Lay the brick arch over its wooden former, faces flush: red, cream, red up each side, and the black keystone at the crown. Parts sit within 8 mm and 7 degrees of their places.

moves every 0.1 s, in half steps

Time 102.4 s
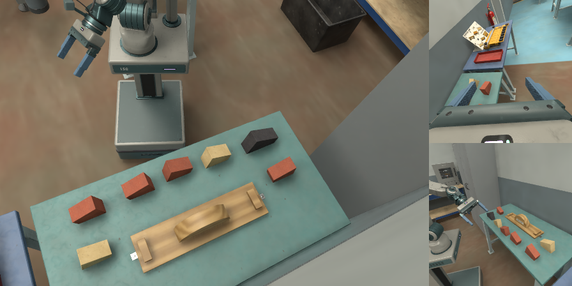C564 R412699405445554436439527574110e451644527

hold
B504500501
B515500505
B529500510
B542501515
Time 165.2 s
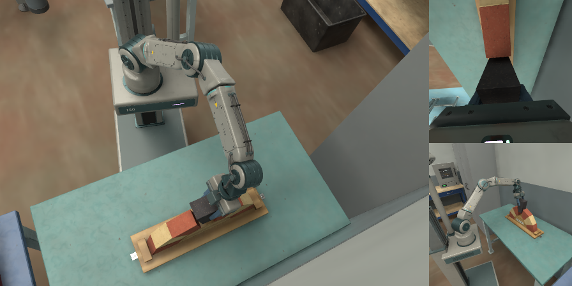C564 R521744310466593484543500410055e511679401

R501504502
R500518500
R501530502498498501500
R501536502
R501532502e513514501
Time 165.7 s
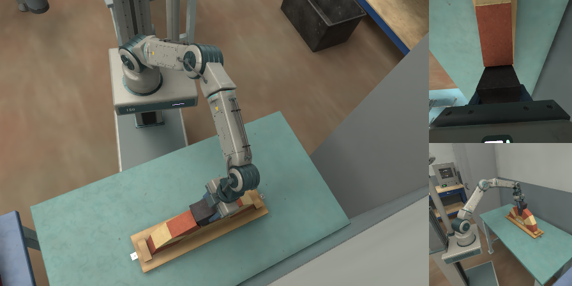C564 R522752310466593483543499410055e513680401

R501526502
R499516502
R499504502
hold
hold
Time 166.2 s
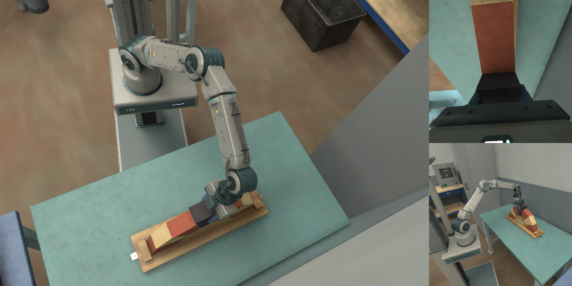C564 R521756310467593484543499410055e514682401

R501500502500500500533
hold
R498500501
R500496500
R502482501
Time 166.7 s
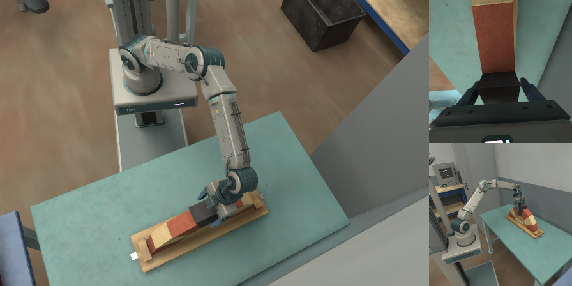C564 R522755310467593484543499410088e514682401

R505464505498500501500
R508432514496500499500
R509406524491500496500
R499412540483500492500
R486436554476500490500
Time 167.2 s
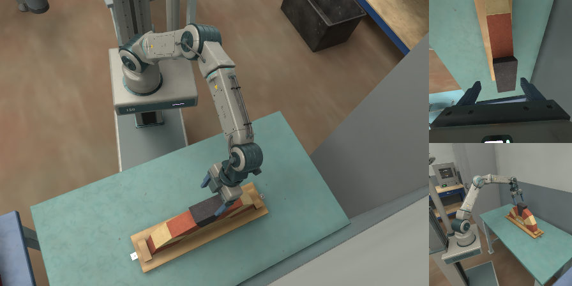C564 R522736316471592474543488410088e511671411

R480450562471500487500
R479456560471500487500
R483466550478500488500
R487476537485500492500
R491486521491500496500
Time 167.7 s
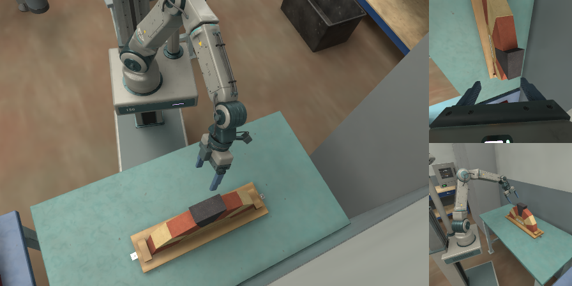C564 R518727330480587455541466415088e498654434

R496494509
hold
hold
hold
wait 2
R502500499
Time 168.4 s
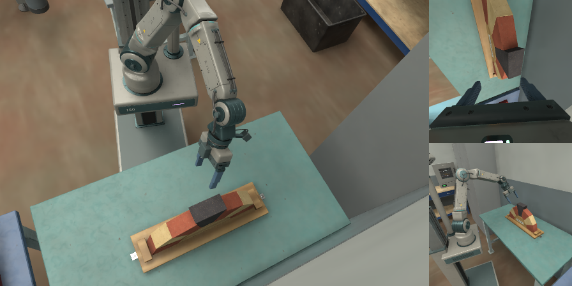C564 R518727330480587454541465416088e497653435

hold
R500500500
hold
hold
hold
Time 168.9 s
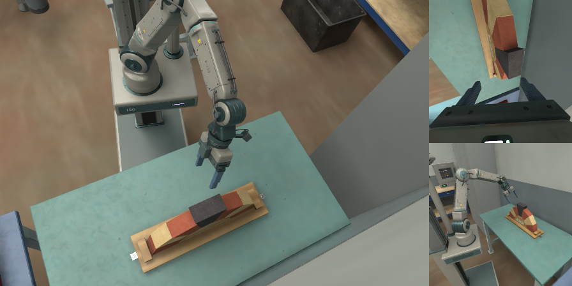C564 R518727330480587455541465416088e497653435

hold
hold
hold
hold
hold
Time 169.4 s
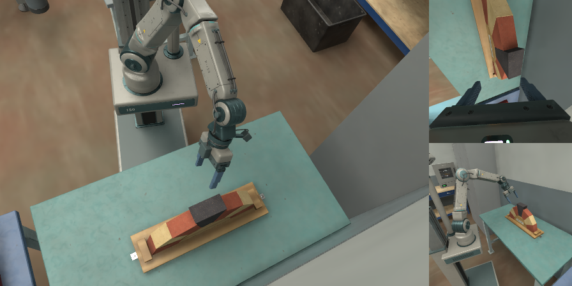C564 R518727330480587455541465416088e497653435

done
